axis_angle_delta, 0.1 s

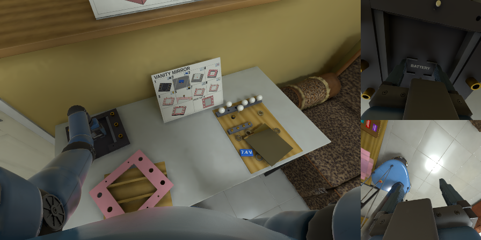R 32 -511 117, 0 0 -100, -40 -92 0, 94. L 530 510 20, 0 0 -100, 51 -86 0, 74. Base. Camera 101 4 884, 54 3 -84, 5 -100 0

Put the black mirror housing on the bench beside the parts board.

right position: 0.0 0.0 0.0
left position: -0.4 -1.2 2.2; gripper: 6.4
base: 0.0 0.0 0.0
